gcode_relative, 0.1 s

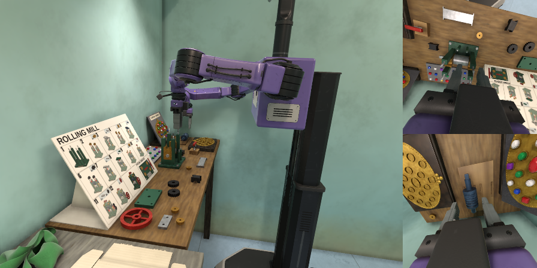R 528 -469 106, 0 0 -100, 100 0 0, 56. L 471 -45 209, 1 0 -100, 1 100 0, 37. Base. Camera 214 1000 452, 13 -96 -25, -99 -15 4

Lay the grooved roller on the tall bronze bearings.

T1 G91 G1 X-0.4 Y0.1 Z-1.7
T2 G91 G1 X-10.5 Y19.7 Z-6.1
